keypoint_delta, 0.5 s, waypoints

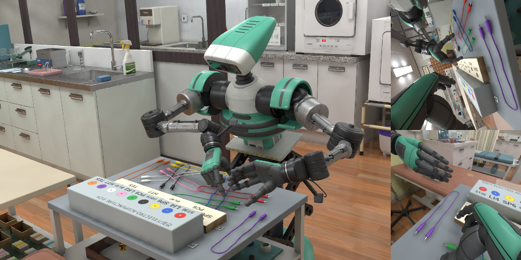R 77 593 1351, 46 85 -24, -47 0 -88, 57, tips 15 -2 124, 16 96 125, 6 43 75, -10 40 66, -21 39 59. L 98 530 1156, -88 43 -22, 24 0 -97, 96, tips 15 12 123, 21 -106 124, 4 -106 125, -13 -107 122, -28 -104 102. Base. Camera 676, -1 28 96, 100 5 0

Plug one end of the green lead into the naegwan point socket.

R500510499485501473513500527t501520483i501475483m500500500r500500500l500500500 L500500500 B500501500
